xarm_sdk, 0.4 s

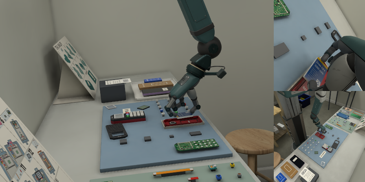R 405 83 850, -2 -12 -99, 93 36 -6, 31, tips 17 15 110, 16 77 108, 6 45 63. Camera 462 1191 1249, 8 -96 -26, -99 -5 -9
arm.set_servo_cartesian([404.5, 82.9, 850.4, -176.6, 6.3, 111.6])
arm.set_gripper_position(274)
arm.move_thumb(17.2, 15.1, 110.0)
arm.move_index(16.1, 76.9, 108.1)
arm.move_middle(6.5, 45.3, 62.8)

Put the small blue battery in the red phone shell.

arm.set_servo_cartesian([384.5, 51.9, 820.7, -175.6, 6.3, 107.7])
arm.set_gripper_position(142)
arm.move_thumb(18.1, 28.1, 107.0)
arm.move_index(17.9, 66.4, 105.3)
arm.move_middle(6.5, 45.4, 62.8)
